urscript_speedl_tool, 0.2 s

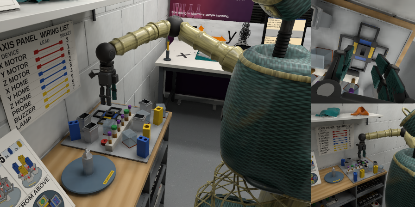R -208 547 1041, 0 100 0, 26 0 97, 51. Camera 653, 2 48 88, 100 -3 0

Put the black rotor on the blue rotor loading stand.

speedl(in_tool([0.002, 0.001, 0.160, 0.00, 0.00, 0.00]), a=5)
rq_move(139)
